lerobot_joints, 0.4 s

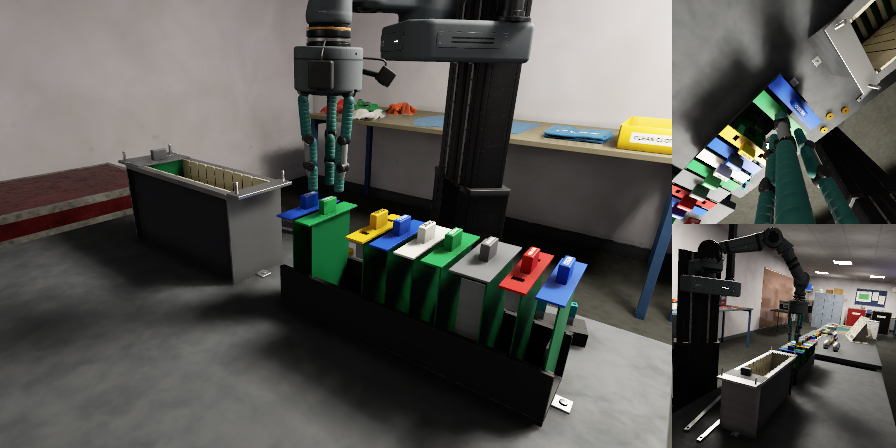R joints -9 -64 62 83 -10 41 17, 341 437 225, 0 0 -100, 71 -71 0, 32. Torso joints 972. Base. Camera 410 1101 408, -12 -93 -36, -99 12 2
{"j1.pos": -9.0, "j2.pos": -64.0, "j3.pos": 62.4, "j4.pos": 82.7, "j5.pos": -10.5, "j6.pos": 40.8, "j7.pos": 17.4, "grip.pos": 25, "t1.pos": 972.0, "forward.pos": 0.0, "left.pos": 0.0, "turn_left.pos": 0.0}

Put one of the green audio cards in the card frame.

{"j1.pos": -9.4, "j2.pos": -63.4, "j3.pos": 67.6, "j4.pos": 80.9, "j5.pos": -9.4, "j6.pos": 36.9, "j7.pos": 18.3, "grip.pos": 25, "t1.pos": 972.0, "forward.pos": -0.1, "left.pos": 0.0, "turn_left.pos": 0.0}
